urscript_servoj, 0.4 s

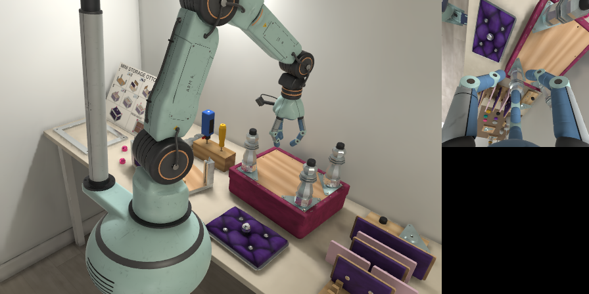R joints 15 9 115 1 52 -7, 399 -103 336, 0 -1 -100, 99 -13 0, 40, tips 0 -28 147, 24 14 147, -24 14 146. Torso joints 321. Base. Camera -518 -605 903, 66 55 -51, 66 -75 6
servoj([0.2535, 0.1529, 2.0020, 0.0154, 0.9162, -0.1280])
rq_move(183)
set_thumb([0.000, -0.028, 0.147])
set_index([0.024, 0.014, 0.147])
set_middle([-0.024, 0.014, 0.146])
set_torso([0.321])
set_base([0.000, 0.000, 0.0000])

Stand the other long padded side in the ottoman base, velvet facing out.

servoj([0.4644, 0.3343, 1.7337, 0.0241, 1.0079, -0.3731])
rq_move(182)
set_index([0.025, 0.014, 0.147])
set_middle([-0.024, 0.014, 0.147])
